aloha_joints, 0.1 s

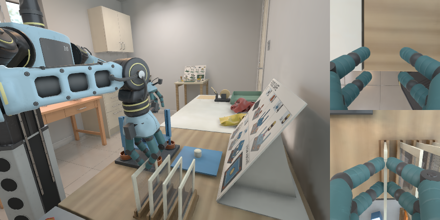R joints 39 70 -48 118 74 -83 69, 425 -281 114, 10 11 -99, 88 -47 4, 0, tips 19 -6 130, 19 8 130, -19 8 131, -19 -7 130. L joints 46 63 -57 126 -121 74 -61, 457 194 130, 35 -18 -92, -47 -88 -1, 36, tips 19 26 131, 19 -26 131, -19 -26 131, -19 26 131. Torso joints 720. Base. Camera 459 -677 349, 4 96 -26, 100 -6 -6
[0.799, 1.106, -0.993, 2.195, -2.115, 1.293, -1.060, 0.32, 0.019, 0.026, 0.131, 0.019, -0.026, 0.131, -0.019, -0.026, 0.131, -0.019, 0.026, 0.131, 0.684, 1.225, -0.832, 2.064, 1.293, -1.446, 1.210, 0.00, 0.019, -0.006, 0.130, 0.019, 0.008, 0.130, -0.019, 0.008, 0.131, -0.019, -0.007, 0.130, 0.720, 0.000, 0.000, 0.000]

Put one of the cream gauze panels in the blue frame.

[0.799, 1.106, -0.993, 2.195, -2.115, 1.293, -1.060, 0.32, 0.019, 0.026, 0.131, 0.019, -0.026, 0.131, -0.019, -0.026, 0.131, -0.019, 0.027, 0.131, 0.687, 1.225, -0.829, 2.067, 1.296, -1.451, 1.213, 0.00, 0.019, 0.008, 0.123, 0.019, -0.014, 0.118, -0.019, -0.014, 0.118, -0.019, 0.015, 0.118, 0.721, 0.000, 0.000, 0.000]
